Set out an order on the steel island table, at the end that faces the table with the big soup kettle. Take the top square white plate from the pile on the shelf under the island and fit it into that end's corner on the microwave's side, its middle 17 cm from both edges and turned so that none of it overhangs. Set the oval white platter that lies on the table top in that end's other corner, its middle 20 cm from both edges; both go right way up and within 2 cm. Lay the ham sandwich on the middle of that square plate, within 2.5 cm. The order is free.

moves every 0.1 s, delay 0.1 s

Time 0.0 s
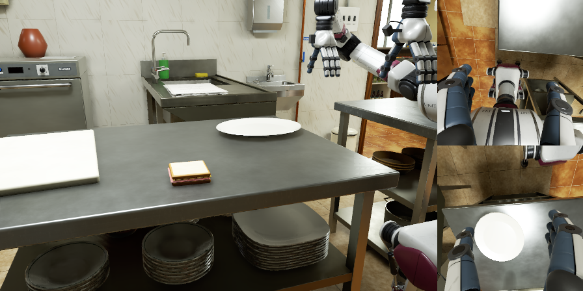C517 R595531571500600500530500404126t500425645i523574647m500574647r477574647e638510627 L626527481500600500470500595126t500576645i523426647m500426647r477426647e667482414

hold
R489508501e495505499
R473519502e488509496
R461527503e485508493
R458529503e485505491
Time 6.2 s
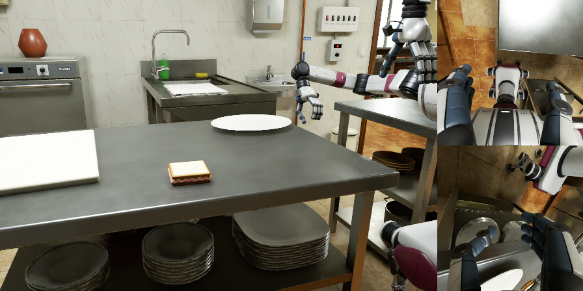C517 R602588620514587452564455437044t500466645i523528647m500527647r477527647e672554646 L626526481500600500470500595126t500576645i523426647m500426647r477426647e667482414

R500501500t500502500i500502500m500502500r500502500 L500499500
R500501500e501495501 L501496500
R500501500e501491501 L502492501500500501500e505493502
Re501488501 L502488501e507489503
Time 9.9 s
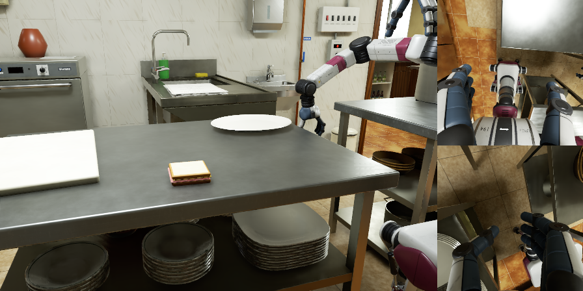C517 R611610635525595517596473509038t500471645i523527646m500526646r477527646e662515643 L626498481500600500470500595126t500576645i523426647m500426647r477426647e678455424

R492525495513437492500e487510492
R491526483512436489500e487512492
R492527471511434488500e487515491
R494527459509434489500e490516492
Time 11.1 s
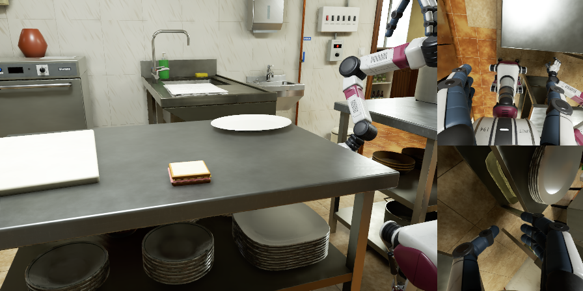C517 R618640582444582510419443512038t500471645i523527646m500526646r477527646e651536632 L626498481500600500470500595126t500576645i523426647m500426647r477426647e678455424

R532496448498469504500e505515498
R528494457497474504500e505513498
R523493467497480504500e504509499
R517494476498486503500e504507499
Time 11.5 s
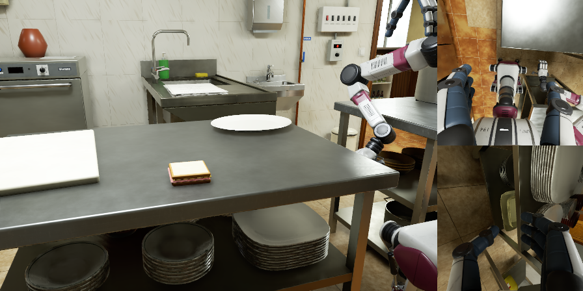C517 R632639558442579481425439474038t500471645i523527646m500526646r477527646e653544631 L626498481500600500470500595126t500576645i523426647m500426647r477426647e678455424

R510496485499491502500e503504500
R505499494499496501500
R501500498
R500500500
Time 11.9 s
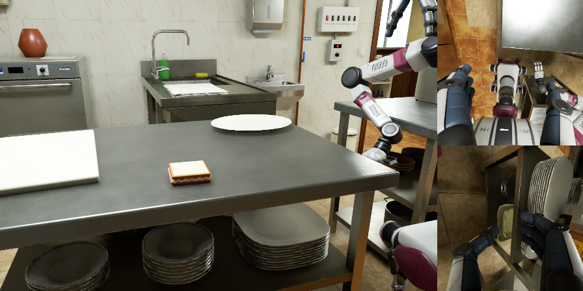C517 R637637551443577471432436465038t500471645i523527646m500526646r477527646e654546630 L626498481500600500470500595126t500576645i523426647m500426647r477426647e678455424

hold
hold
R489503493500501501500
R473507481499503502500
R463510473499504503500
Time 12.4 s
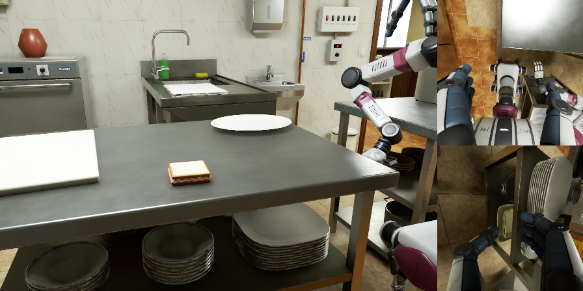C517 R636638550442576471432435465038t500471645i523527646m500526646r477527646e653547629 L626498481500600500470500595126t500576645i523426647m500426647r477426647e678455424

R461511471499505503500e482518472
R461510471498505504500e484517472
R461510471498505504500e485516470
R460510471499505503500e485514469
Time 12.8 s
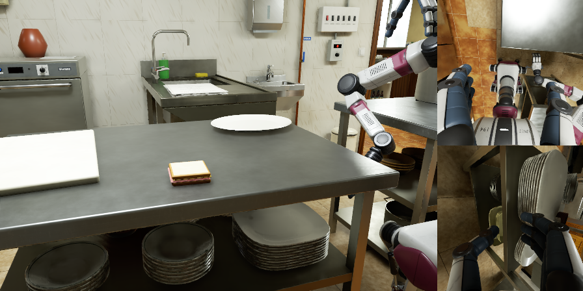C517 R620642538437573473433431472038t500471645i523527646m500526646r477527646e645554617 L626498481500600500470500595126t500576645i523426647m500426647r477426647e678455424

R461510471499504503500e486514468
R461511472499504504500e488513468
R461512473499504503500e489512467
R466511478499503502500
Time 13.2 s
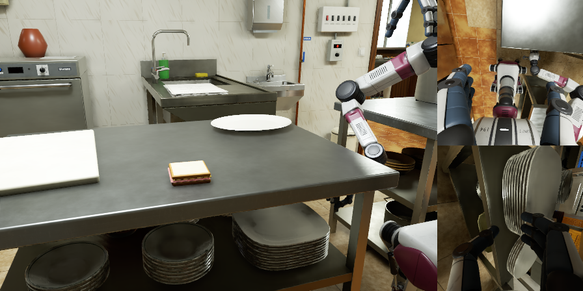C517 R602647525431569477435427477038t500471645i523527646m500526646r477527646e639560603 L626498481500600500470500595126t500576645i523426647m500426647r477426647e678455424

R474511486499502501500
R478510492
R480511494
R485509496
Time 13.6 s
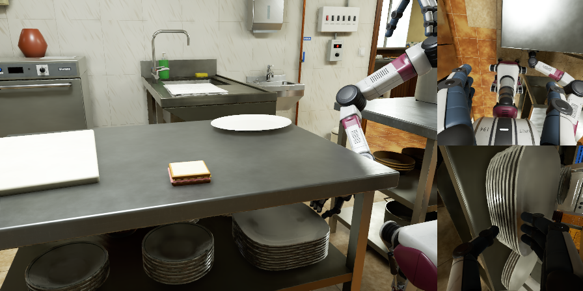C517 R590652518429567478436426480038t500471645i523527646m500526646r477527646e636563593 L626498481500600500470500595126t500576645i523426647m500426647r477426647e678455424

hold
R499500499
hold
hold
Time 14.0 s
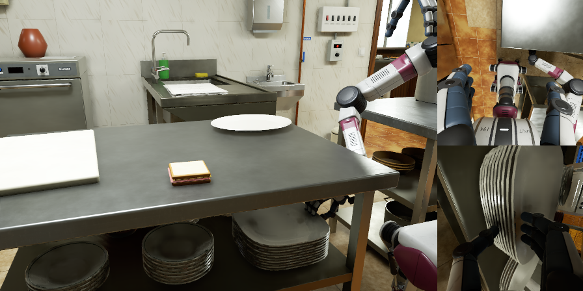C517 R586654517429567478436426480038t500471645i523527646m500526646r477527646e636564590 L626498481500600500470500595126t500576645i523426647m500426647r477426647e678455424

R500503500
R500507501
R501509500
R501509500
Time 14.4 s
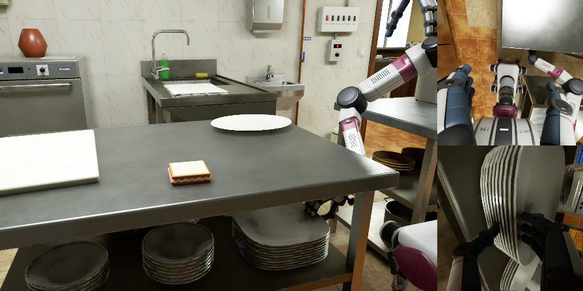C517 R586655517429567478436426480038t500471645i523528646m500527646r477528646e636564590 L626498481500600500470500595126t500576645i523426647m500426647r477426647e678455424

R502507501i500499500
R504505502
R508505503i500496500r500496500
R513504504m500497500r500495500
